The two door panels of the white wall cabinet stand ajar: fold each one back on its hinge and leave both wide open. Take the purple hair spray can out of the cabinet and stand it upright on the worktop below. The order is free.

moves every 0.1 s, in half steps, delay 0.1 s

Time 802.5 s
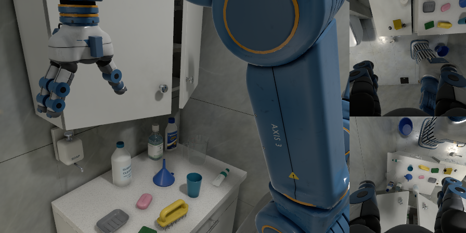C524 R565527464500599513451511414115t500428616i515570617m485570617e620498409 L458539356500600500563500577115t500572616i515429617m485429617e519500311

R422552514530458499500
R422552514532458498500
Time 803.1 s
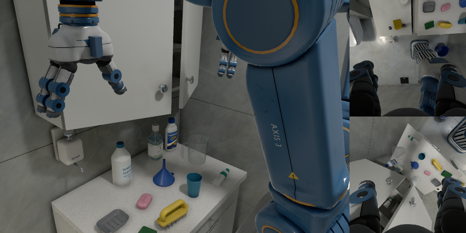C524 R539544468490589544495544410115t500428616i515570617m485570617e615499413 L458539356500600500563500577115t500572616i515429617m485429617e519500311

R421552517532458498500
R421552520532458498500
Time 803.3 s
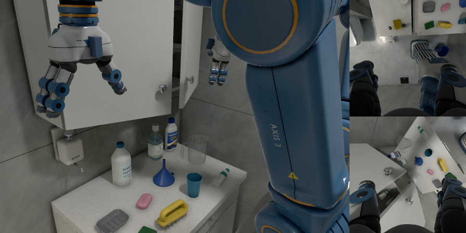C524 R530550470483584552509554416115t500428616i515570617m485570617e612499415 L458539356500600500563500577115t500572616i515429617m485429617e519500311

R420548525530460499500
R424542533526466500500
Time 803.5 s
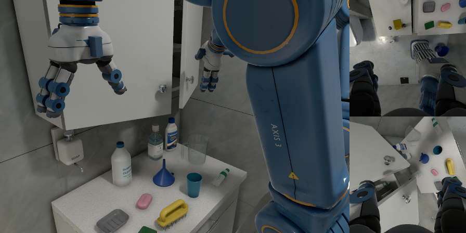C524 R521555472476578558522563425115t500428616i515570617m485570617e608500418 L458539356500600500563500577115t500572616i515429617m485429617e519500311

R435530547517476499500 L505502509500502503500
R449516561510486500500 L513508523499506506500
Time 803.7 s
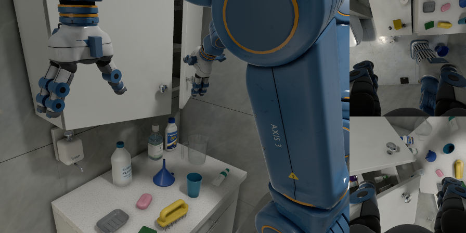C524 R513560476469573561531569434115t500428616i515570617m485570617e603501422 L458539356500600500563500577115t500572616i515429617m485429617e519500311

R461506570506494501500 L527516550498514510500
R469500571 L540526578495520517500
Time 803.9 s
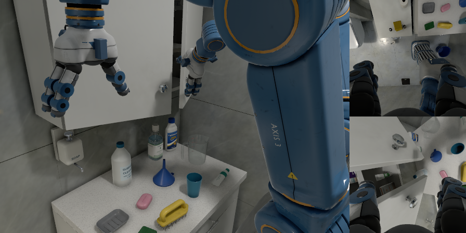C524 R507561483467571562534570438115t500428616i515570617m485570617e598503427 L459540359497600500566502575115t500572616i515429617m485429617e520500311

R478500559 L548534598495524522500
R486500540 L552538607494528525500
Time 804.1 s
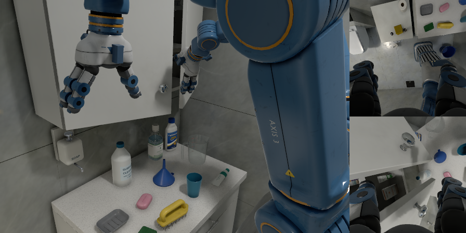C524 R504561490466571562534571438115t500428616i515570617m485570617e594506430 L464544369490599498572509569115t500572616i515429617m485429617e521499312

R499498518 L555540607496528527500
R518498503501502502500 L554538606497528525500
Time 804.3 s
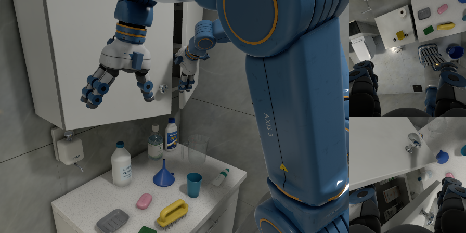C524 R502561494466571562534571438115t500428616i515570617m485570617e592508433 L470548381480598497578518561115t500572616i515429617m485429617e521499315

R549498494500506500500 L554538603496528524500
R578498489500510500500 L554538606494528525500
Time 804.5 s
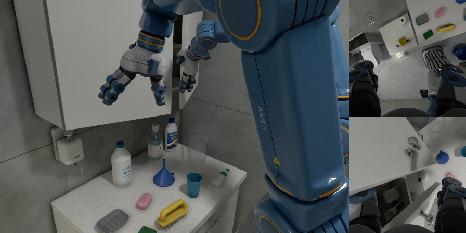C524 R505561494467571562533571438115t500428616i515570617m485570617e593507432 L476553393470595498581526552115t500572616i515429617m485429617e521499320

R605498490500514500500 L555538607496528527500
R623498494497516500500 L556538609497528525500
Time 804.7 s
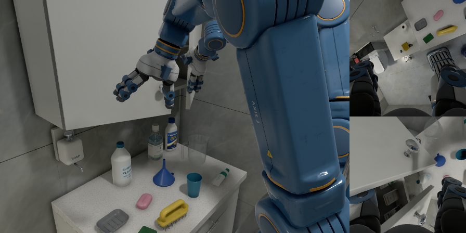C524 R514561492469570564531571437115t500428616i515570617m485570617e598505429 L481557404461592500583536542115t500572616i515429617m485429617e521499328

R631496503494516499500 L556538609496528524500
R630498509493516498500 L553540608494528525500
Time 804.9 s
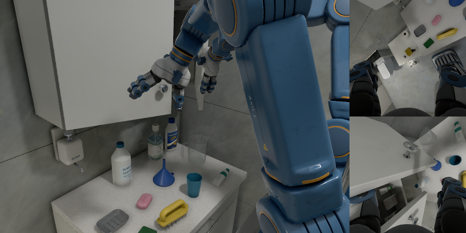C524 R528561491473571565527571435115t500429616i515570617m485570617e607502423 L487561416453588503584544533115t500572616i515429617m485429617e522500337

R627498511492514496500 L552540610494530525500
R623496516490514498500 L549540606496530524500
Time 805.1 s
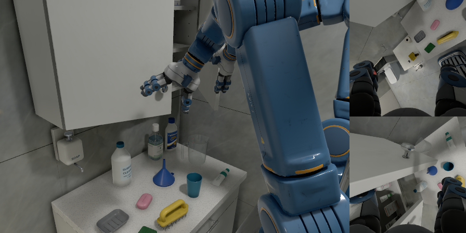C524 R542561493477573565524569432115t500428616i515570617m485570617e614500417 L494566429445583506582553522115t500572616i515429617m485429617e525502347

R620496525491518502500 L550538604497528525500
R616494536491524508500 L551538605497528525500
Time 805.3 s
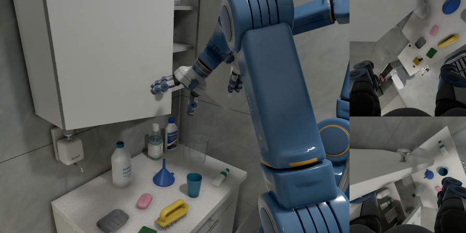C524 R555560495481575563521566428115t500428616i515570617m485570617e620499411 L499571440438578511579560512115t500572616i515429617m485429617e528505358

R606494549487532516500 L551538608494528525500
R593494561486540521500 L549540609494528525500
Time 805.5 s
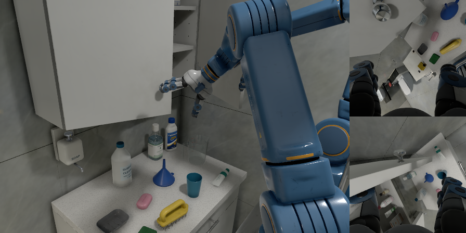C524 R568560499484577562510564424115t500428616i515570617m485570617e623499408 L505575452433572517573568503115t500572616i515429617m485429617e533510367

R580492571486546524500 L546540609496528527500
R572490583486546524500 L543540609496530527500
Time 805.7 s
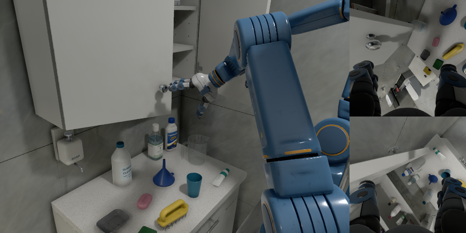C524 R578559506487579560492560420115t500428616i515570617m485570617e624499408 L511580464428566523566575494115t500572616i515429617m485429617e538517377

R562492586490544523500 L534536603496528524500
R554494587495540522500 L522532595496524521500
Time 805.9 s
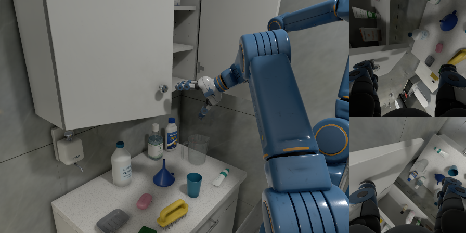C524 R585558516490581558473554420115t500428616i515570617m485570617e622500413 L516584476425559530558580485115t500572616i515429617m485429617e544525386

R544492580497534518500 L494522579498518517500
R533492571498528514500 L459512561499512511500
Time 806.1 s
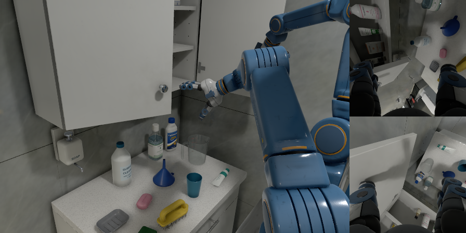C524 R591557525492581558457549424115t500428616i515570617m485570617e619501419 L518588486424554535550584479115t500572616i515429617m485429617e548534392

R525494557500522513500 L433504544
R519496546500516510500 L423500531501502502500
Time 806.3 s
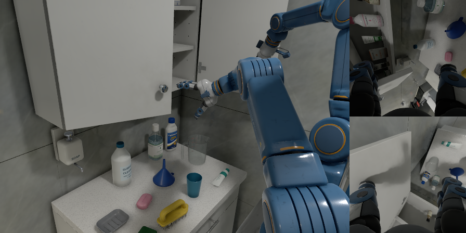C524 R594557533493581558447546429115t500428616i515570617m485570617e616503425 L513589492423552537547585477115t500572616i515429617m485429617e548541396

R515496534501512504500 L435498521
R510496522501508504500 L458498511
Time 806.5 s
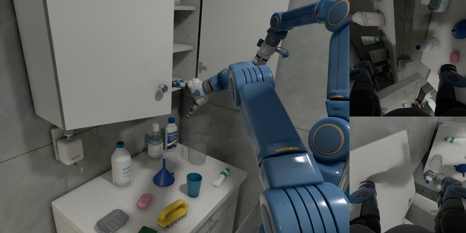C524 R596556538494581558442544432115t500428616i515570617m485570617e615505429 L504589496423552538546586477115t500572616i515429617m485429617e544546399

R498498510499508508500 L480498498500498500500
R477500500498510514500 L497498480500496500500
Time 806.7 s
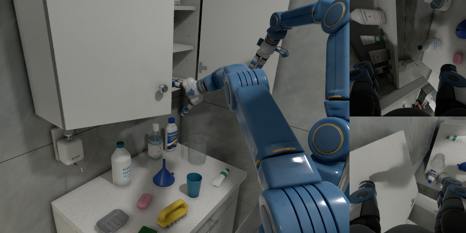C524 R597556540494581558439543434115t500428616i515570617m485570617e614507432 L501589497423552538546586477115t500572616i515429617m485429617e542549399

R444502494497516528500t500505500i500494500m500494500 L509498454500490500500
R412506489494526543500t500511500i500488500m500488500 L520498425500482500500e505434471
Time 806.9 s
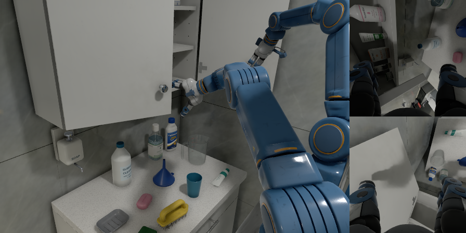C524 R593556540491581558433538436115t500428616i515570617m485570617e613507432 L501589494422552536547586478115t500572616i515429617m485429617e541547399

R392506487490532554500t500511500 L526496402500476497500
R387502483487534557500t500510499i500490499m500490499 L527496383499470493500
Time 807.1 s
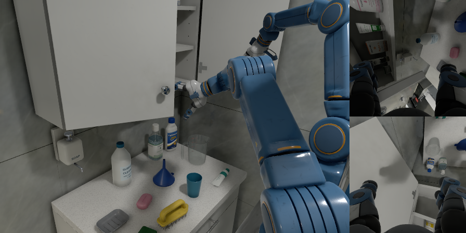C524 R582557539482580557420522444106t500435617i515563618m485563618e612507433 L504589485420552530548586481115t500572616i515429617m487429617e542540396

R384498480485536558500t500510499i500490499m500490499 L525494375498470488500m497500500
R383494479483536559500t500506500i500498500m500498500 L520492374497472487500
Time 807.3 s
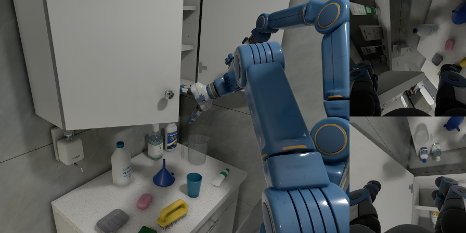C524 R570558537472578556411501454095t500440616i515557618m485557618e610507434 L507589472419554522552584486115t500572616i515429617m486429617e543531391

R387492478479536560500t500507501i500494501m500494501 L514492373496476483500
R392490477476534560500t500502500i500497500m500497500 L511492373497480480500
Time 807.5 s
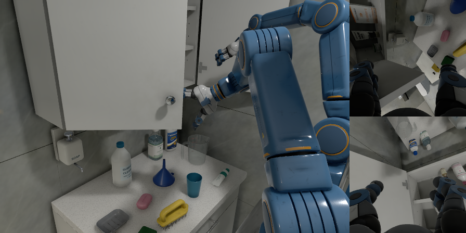C524 R557557535462575555408477468088t500444616i515555617m485555617e607507434 L509588459420558514558581491115t500572616i515429617m484429617e543523385

R398486474475534558500t500504500i500496500m500496500 L504490374497484480500m501500500
R402482474474532557500i500497499m500497499 L494490374497488480500
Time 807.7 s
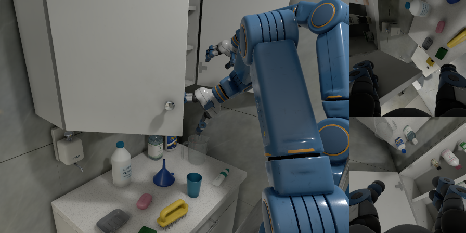C524 R545556533453570554413454483083t500447616i515552618m485552618e605508435 L510587445424564508564577494115t500572616i515429617m484429617e541515376

R403478472471532557500t500510500i500493500m500493500 L482488376497488480500
R405478471471532557500t500501500i500498500m500498500 L470488376498488478500
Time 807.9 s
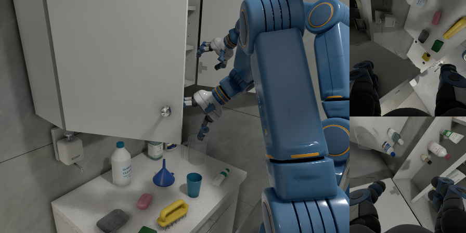C524 R534554530445565553424435500080t500448616i515551617m485551617e603508435 L509586431429570505570572496115t500572616i515429617m485429617e538508367

R411476472470530555500t500508499i500493500m500493500 L458490380499486480500
R416474472468528556500t500497500i500501500m500501500 L446490387501482482500m499500500
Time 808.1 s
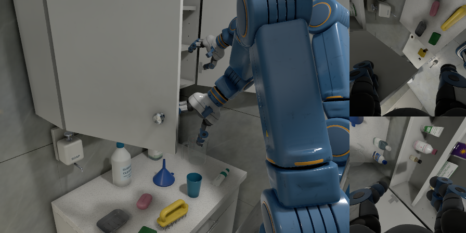C524 R524552527439558553440422516074t500452616i515548617m485548617e600508435 L505585418434575502575566499115t500572616i515429617m486429617e533503356

R421472471465528556500 L440492399499482486500
R425472470465528556500i500503500m500503500 L440496412498482491500
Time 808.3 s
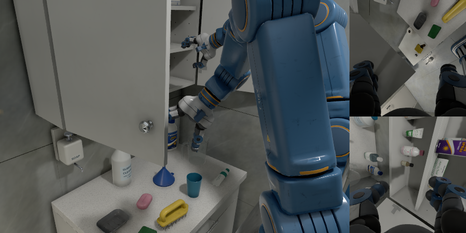C524 R514549524433551553461414533072t500453616i515547617m485547617e598508434 L499584406439579498579561504115t500572616i515429617m485429617e529500344

R429468472465528556500 L441498427499484496500
R435468473463526556500 L445498441500486500500
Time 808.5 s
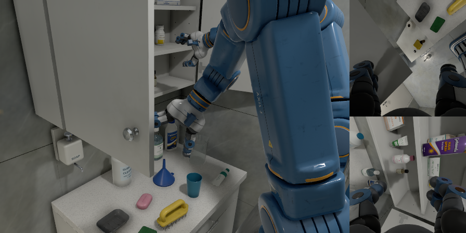C524 R506545520428543555484413547076t500450616i515548617m485548617e596508434 L492584397442581493580559509115t500572616i515429617m485429617e526498337

R440470473463524556500 L452498453500488500500
R445468473463524556500 L461500464500490500500
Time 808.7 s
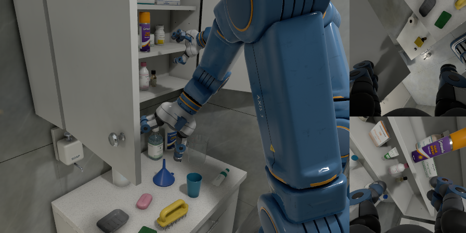C524 R499542517425536556507420560077t500449616i515549617m485549617e594508434 L486583391442581491580559513115t500572616i515429617m485429617e525498332

R452468475463522556500 L472498474500492500500
R453468473463522556500 L482498484
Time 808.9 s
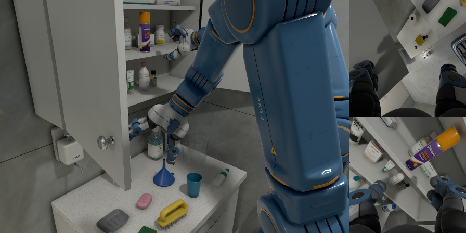C524 R493539514424528558529434569077t500449616i515549617m485549617e594508435 L482583387443581489580558516115t500572616i515429617m485429617e524498329

R461468477463522556500 L500498490498504501500
R466468476463520556500 L519496492498514501500
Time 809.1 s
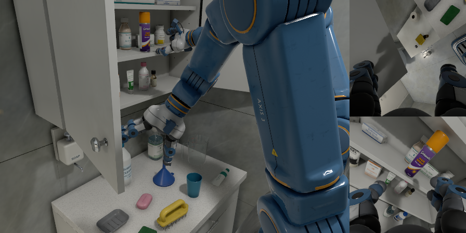C524 R488535512424521561547453574077t500449616i515549617m485549617e594510438 L480583386443581488579558516115t500572616i515429617m485429617e523498328

R471472477466518550500 L541492490500528500500
R477474478473514542500 L557488485500540500500
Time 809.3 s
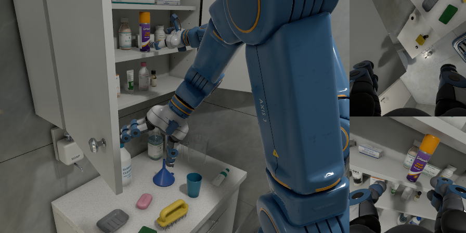C524 R484532510425514565561475575077t500449616i515549617m485549617e594513441 L483583385442581492580559510115t500572616i515429617m485429617e524498325

R485482481481510533500 L554488485500540500500
R491488489488508523500 L540492489500528500500
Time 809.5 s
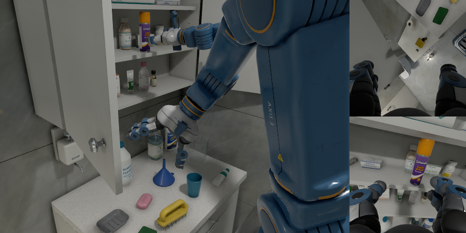C524 R482530508427509568567492574077t500449616i515549617m485549617e593514442 L490582383441581502581559497115t500572616i515429617m485429617e526497318

R495496497493504511500 L522496495500516500500
hold
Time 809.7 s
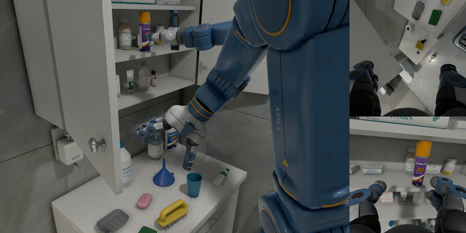C524 R481529506428507569569499572077t500449616i515549617m485549617e593515443 L493581382441581507580559490115t500572616i515429617m485429617e527497313

hold
L500500500
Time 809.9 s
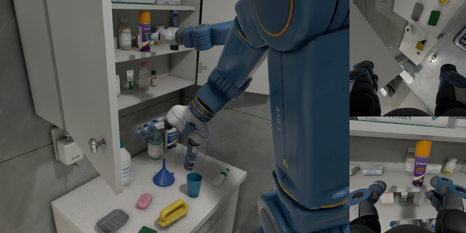C524 R481529507428507569569500572077t500449616i515549617m485549617e592515443 L494581382442581508580559489115t500572616i515429617m485429617e527497311

L502500499
hold
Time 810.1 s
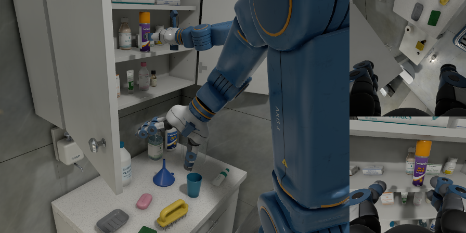C524 R481529507428507569569500572077t500449616i515549617m485549617e592515443 L494581382442581508580559489115t500572616i515429617m485429617e527497312

hold
R502498499
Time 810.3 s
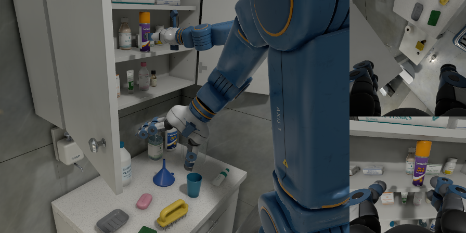C524 R481529507428507569569500572077t500449616i515549617m485549617e592515443 L494581382442581508580559489115t500572616i515429617m485429617e527497312

hold
hold
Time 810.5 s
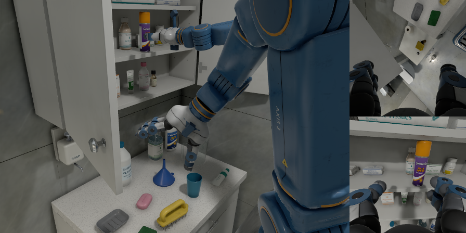C524 R481529507428507569569500572077t500449616i515549617m485549617e593515443 L494581382442581508580559489115t500572616i515429617m485429617e527497312

R500498500i500499500m500499500
R498498510t500504500i500495500m500495500
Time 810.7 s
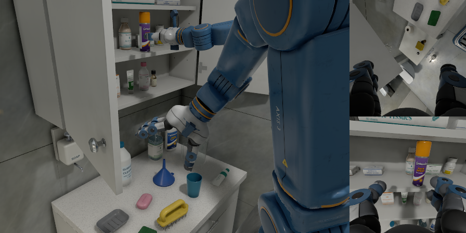C524 R481529506428507569569500572077t500449616i515549617m485549617e593515443 L494581382442581508580559489115t500572616i515429617m485429617e527497312

R493500523500502500500
R487502544500504500500i500495500m500495500
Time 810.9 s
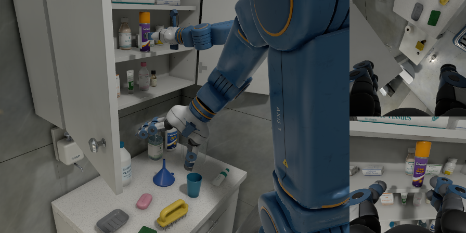C524 R481529508428507569569500572075t500450616i515547617m485547617e592515443 L494581382442581508580559489115t500572616i515429617m485429617e527497312

R483502559500506500500t500504500i500496500m500496500
R482500563500506500500t500502500i500498500m500498500
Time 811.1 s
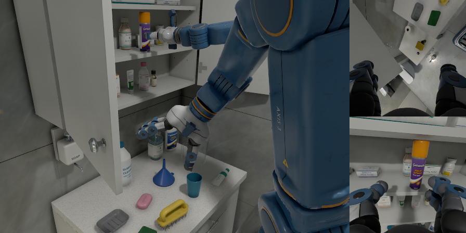C524 R479529514430507571571500571070t500453616i515545617m485545617e589517445 L494581382442581508580559489115t500572616i515429617m485429617e527497312

R485500561t500510498i500492499m500492499
R488500543501502502500t500501500i500499500m500499500
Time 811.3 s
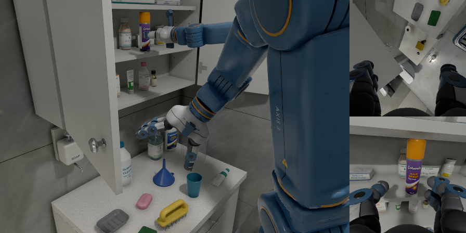C524 R477529521431507572572500569067t500454616i515543617m485543617e585520447 L494581382442581508580559489115t500572616i515429617m485429617e527497312

R494500525501502502500t500508498i500493499m500493499
R500498510500502500500t500498500i500502500m500502500
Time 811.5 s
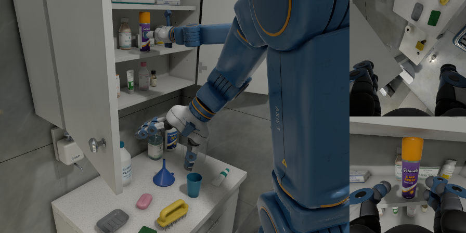C524 R476529525431507572573500569060t500458616i515541617m485541617e582523448 L494581382442581508580559489115t500572616i515429617m485429617e527497312

R501498502
hold
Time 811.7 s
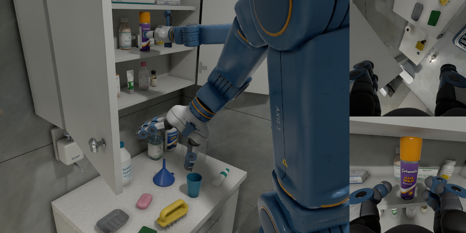C524 R476529526432507573573500568058t500459615i515540617m485540617e580524449 L494581382442581508580559489115t500572616i515429617m485429617e527497312

hold
hold
hold
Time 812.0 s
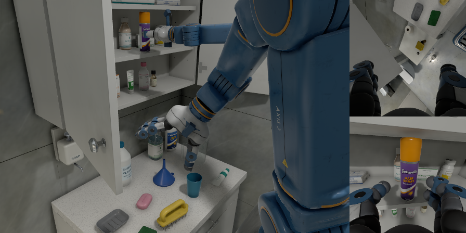C524 R476529526432507573573500568063t500457616i515542617m485542617e580524449 L494581382442581508580559489115t500572616i515429617m485429617e527497312

hold
hold
R500500500
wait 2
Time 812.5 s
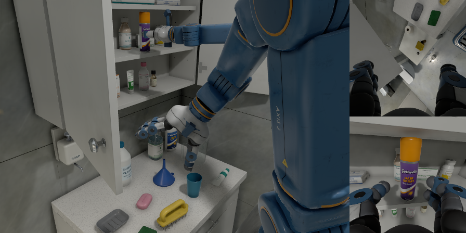C524 R476529526432507573573500568063t500456616i515542617m485542617e580524449 L494581382442581508580559489115t500572616i515429617m485429617e527497312

hold
R497498505t500502500i500499500m500499500
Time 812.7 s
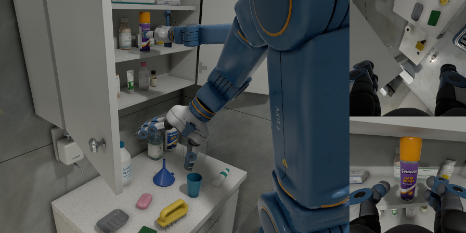C524 R476529526432507573573500568063t500456616i515542617m485542617e580524449 L494581382442581508580559489115t500572616i515429617m485429617e527497312

R490498513t500506500i500496500m500496500
R476500524t500502500i500498500m500498500
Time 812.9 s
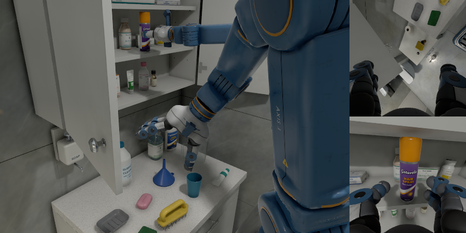C524 R475529527432507573573500568063t500457616i515542617m485542617e580524449 L494581382442581508580559489115t500572616i515429617m485429617e527497312

R468502533t500506499i500494499m500494499
R466502535t500498500i500500501m500500501
